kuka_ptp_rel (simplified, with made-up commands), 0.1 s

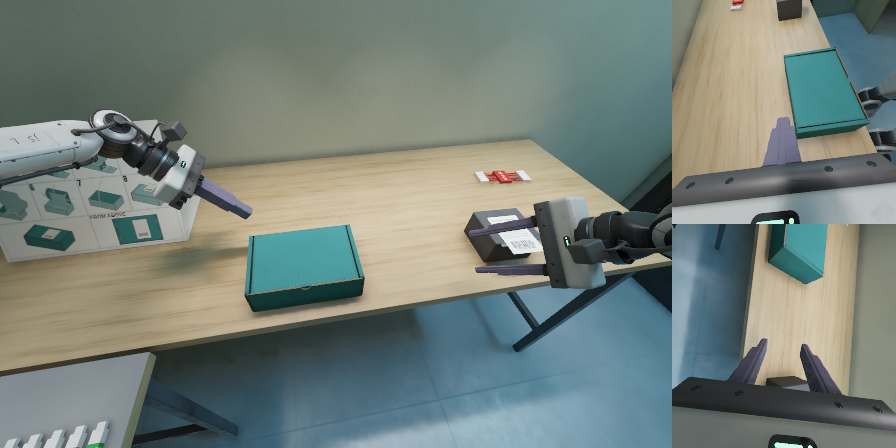R joints 107 83 -120 119 -90 37 -71, 477 -277 909, 48 43 -77, 81 12 58, 60. L joints 96 48 -113 70 -38 59 -77, 578 214 911, 11 -64 -76, -98 -17 1, 0. Torso joints 346. Base. Head 1 46. Camera 151 2 1316, 70 1 -72, 2 -100 0

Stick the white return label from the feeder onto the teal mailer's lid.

R: PTP_REL {A1 -0.73, A2 2.98, A3 0.62, A4 -1.43, A5 2.04, A6 -0.86, A7 -5.91}
L: PTP_REL {A1 -0.02, A2 -0.04, A3 0.01, A4 -0.06, A5 0.01, A6 0.02, A7 -0.02}
L: GRIP(0.3)
